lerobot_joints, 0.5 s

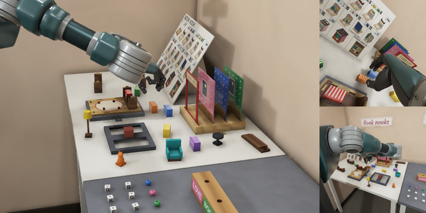R joints 51 50 -78 116 13 -88 98, 538 -176 891, 17 -6 -98, 85 -49 18, 35, tips 15 22 125, 24 71 125, 6 71 125, -10 40 66, -22 39 60. Torso joints 747. Base. Camera -440 -1279 1462, 62 67 -40, 74 -68 1
{"j1.pos": 51.4, "j2.pos": 49.8, "j3.pos": -77.5, "j4.pos": 116.1, "j5.pos": 12.6, "j6.pos": -88.2, "j7.pos": 98.3, "grip.pos": 36, "thumb_x.pos": 14.7, "thumb_y.pos": 21.8, "thumb_z.pos": 124.7, "index_x.pos": 23.8, "index_y.pos": 71.5, "index_z.pos": 125.3, "middle_x.pos": 5.9, "middle_y.pos": 71.4, "middle_z.pos": 125.3, "ring_x.pos": -9.8, "ring_y.pos": 40.0, "ring_z.pos": 65.9, "little_x.pos": -21.7, "little_y.pos": 39.4, "little_z.pos": 59.6, "t1.pos": 746.8, "forward.pos": 0.0, "left.pos": 0.0, "turn_left.pos": 0.0}

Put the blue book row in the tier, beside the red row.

{"j1.pos": 48.9, "j2.pos": 55.0, "j3.pos": -81.4, "j4.pos": 109.9, "j5.pos": 0.2, "j6.pos": -76.9, "j7.pos": 100.9, "grip.pos": 36, "thumb_x.pos": 14.8, "thumb_y.pos": 21.8, "thumb_z.pos": 124.7, "index_x.pos": 23.8, "index_y.pos": 71.5, "index_z.pos": 125.2, "middle_x.pos": 5.9, "middle_y.pos": 71.5, "middle_z.pos": 125.2, "ring_x.pos": -9.9, "ring_y.pos": 39.9, "ring_z.pos": 65.8, "little_x.pos": -21.5, "little_y.pos": 39.4, "little_z.pos": 59.7, "t1.pos": 746.5, "forward.pos": 0.0, "left.pos": 0.0, "turn_left.pos": 0.0}
